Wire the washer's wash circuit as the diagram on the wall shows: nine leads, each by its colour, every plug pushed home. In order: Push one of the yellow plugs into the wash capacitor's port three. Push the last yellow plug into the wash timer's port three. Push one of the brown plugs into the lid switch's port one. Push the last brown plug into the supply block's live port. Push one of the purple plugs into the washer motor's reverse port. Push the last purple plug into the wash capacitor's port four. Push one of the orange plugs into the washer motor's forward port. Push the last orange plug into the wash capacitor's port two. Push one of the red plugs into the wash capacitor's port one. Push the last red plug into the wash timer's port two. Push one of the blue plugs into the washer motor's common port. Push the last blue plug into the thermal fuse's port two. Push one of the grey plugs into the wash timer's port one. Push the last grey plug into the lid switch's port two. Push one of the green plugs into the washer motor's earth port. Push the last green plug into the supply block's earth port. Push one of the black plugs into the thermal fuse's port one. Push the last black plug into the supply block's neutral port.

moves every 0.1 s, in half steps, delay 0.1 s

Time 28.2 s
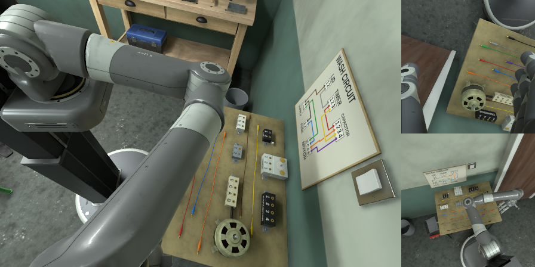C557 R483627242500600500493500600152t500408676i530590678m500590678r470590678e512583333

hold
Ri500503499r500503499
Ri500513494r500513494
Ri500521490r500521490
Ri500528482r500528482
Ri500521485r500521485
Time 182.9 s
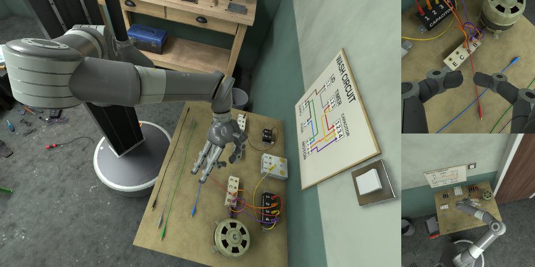C557 R536655315522585452413494451014t500480658i530625657m500518660r470623658e435561309

R410500526536508518500e429494495
R410500526536506518500e429500495
R417500525533504517500e434502497
R448500516521502512500e464502500
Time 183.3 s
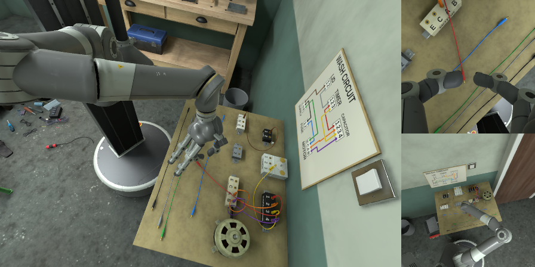C557 R519655320510595472412495454014t500480658i530625657m500518660r470623658e423560308

Re491502500
R500502500
hold
hold
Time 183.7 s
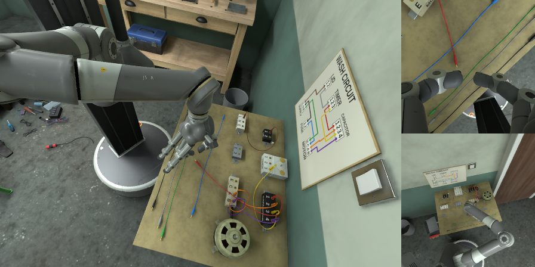C557 R512655323505598481411495454014t500480658i530625657m500518660r470623658e418560308

hold
R510538502501498502500
R520576504500494504500e545546478
R524588504498492505500e550558476
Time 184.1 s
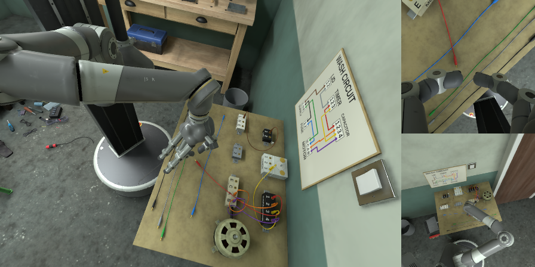C557 R512658323504598481412495453014t500480658i530625657m500518660r470623658e420562307

R522584505498492505500e549556481
R519582506499492503500e544558485
R519580506499492503500e538556486
R513566505e529546491
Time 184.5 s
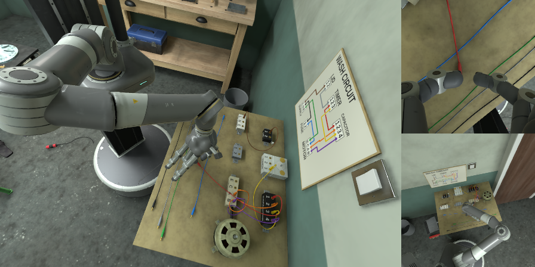C557 R518680324501598481416490447014t500480658i530625657m500518660r470623658e433578302

R508550503498498501500e519536493
R503538501
R500530500
R500516500
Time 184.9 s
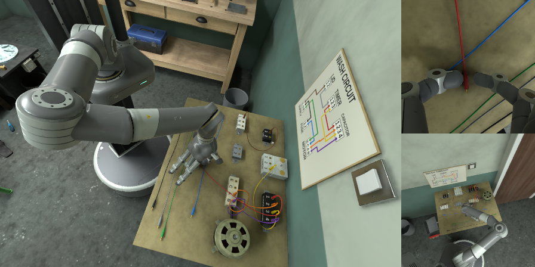C557 R519690324500598480417489446014t500480658i530625657m500518660r470623658e437583301

hold
hold
Rt500503501m500495500
Rt500504501
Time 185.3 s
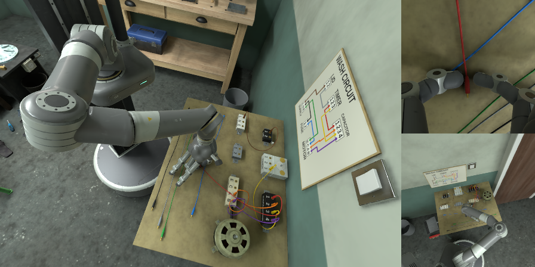C557 R520692324500598480417489446013t500481657i530625657m500518660r470623658e437584301

Rm500495500
Rt500504500m500495499
Rt500504500m500495500
Rm500495500
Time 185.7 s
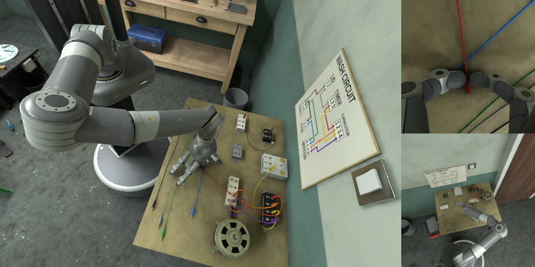C557 R520692325501598480417489446003t500485658i530625657m500512660r470623658e437584301

Rt500504500m500495500
Rt500499500m500499500
Rt500504498i500498502m500493496r500499500
Ri500495504r500497502
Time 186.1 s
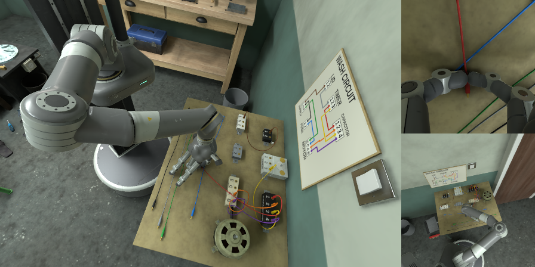C557 R520692324500598480417489446000t500487658i530625657m500509661r470623658e437584301

R499498498i500495505r500497503
R500488500t500502499m500496498
R500474500i500495504r500502499
R500456500i500495504r500501499e488474503
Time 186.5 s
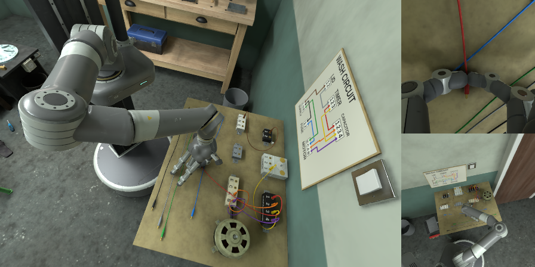C557 R520690324500598480417489446000t500487657i530620661m500507660r470617664e437584301

R500448500r500499500e484472503
R498466501i500496503r500498501e491478504
Rr500496503e499490503
R502500499r500494504
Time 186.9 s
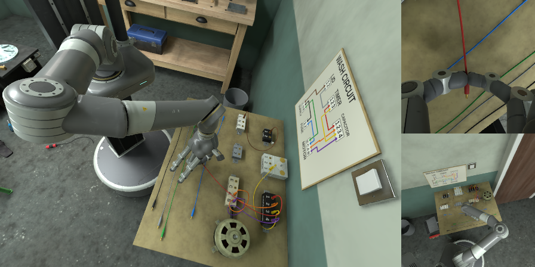C557 R519682324500598480417489446000t500487657i530615665m500507660r470616664e434578302

Ri500498501r500494504
hold
R500498500i500498501
R512472501496500497500i500497502r500499501
R525440501492498493500e507460514
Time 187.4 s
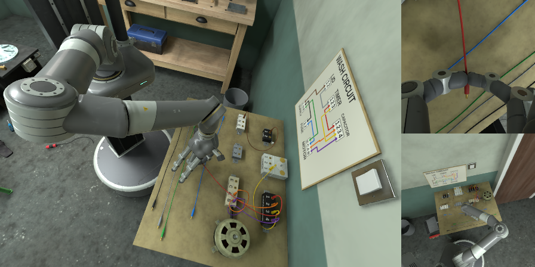C557 R520681324500598480417489446000t500487657i530611667m500507660r470610668e435576303

R551434504483498488500i500498501e527460518
R573448504477498485500
R587456505473496482500
R589458506471496481500e565474529
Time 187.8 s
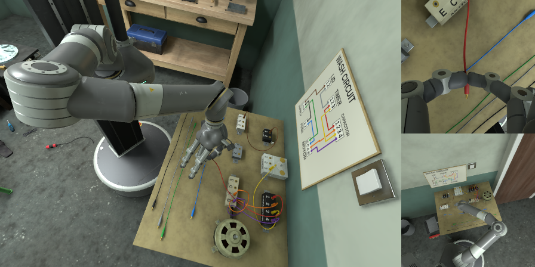C557 R531669325509595469416490446000t500487657i530609669m500507660r470610668e441569307

R589460506470498479500i500501499r500501499e568484529
R589466504470498479500i500502499e569490531
R589474504470496479500i500503498r500503498e569496533
R589480504470496479500i500503498r500503498e573504536
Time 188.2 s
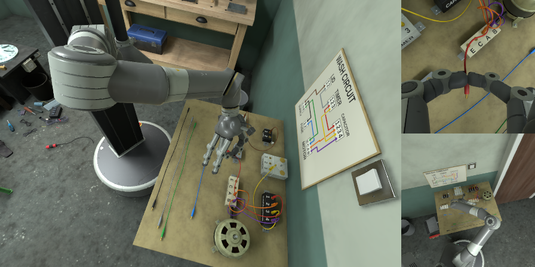C557 R551660325523583449416490446000t500487657i530610668m500507660r470610668e456565314

R589490506470496479500i500503498r500503498e576514537
R589496506470496479500i500503498r500503498e576526537
R589502504469498477500e576536538
R587510505470498479500t500503498m500495497e576544543
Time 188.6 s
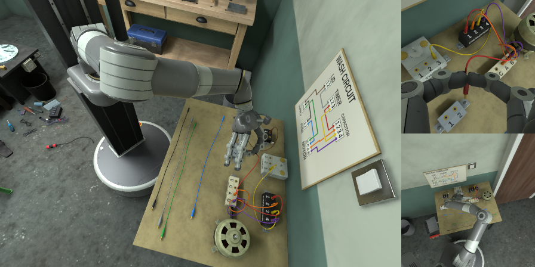C557 R571657326536565433416491446000t500487657i530613666m500507660r470613666e473568322

R585516505470496479500i500500501m500494497r500499500e572552543
R580520504470496479500t500504498i500498501m500493496r500498501e566554544
R567526501473498482500i500497502r500497502e558558541
R555534498477498485500t500505498i500501499m500492496r500497502e548564535
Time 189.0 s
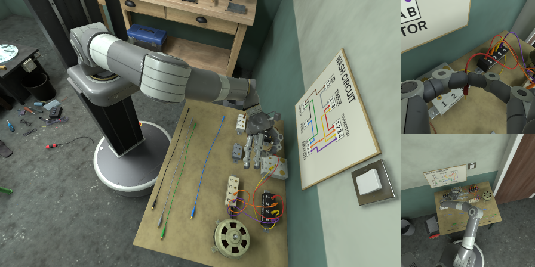C557 R590659327545543422416492447000t500487657i530615665m500507660r470613666e489579332

R537546493480496485500
R522554491483496488500t500506497i500507495m500490495r500497502
R510538493489498492500t500507496i500504497m500489493r500497502
R501516497m500488493r500496503
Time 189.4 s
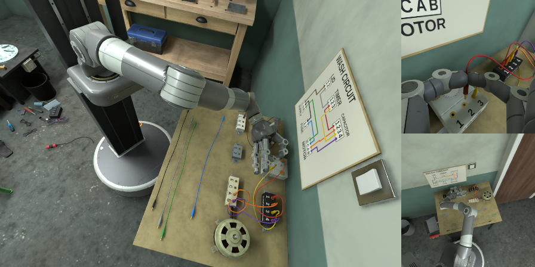C557 R600668326550524417416493447000t500488658i530613667m500507660r470610668e499594340

Rt500508495i500501499r500496503
Rt500507496i500499501r500493504
Rt500506497i500498501m500491495r500493504
Ri500498501r500494503
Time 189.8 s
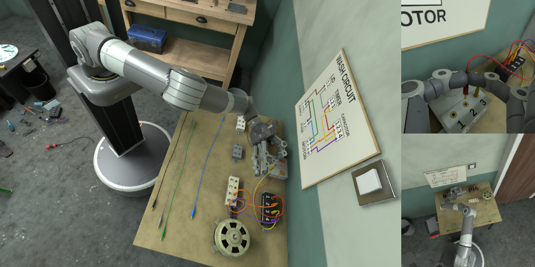C557 R600669326551523417416493447000t500488658i530611668m500507660r470606671e499594340

R499504498i500498501r500494503
R497514499i500495503r500495502
R496524497i500494504r500495502
R499524494
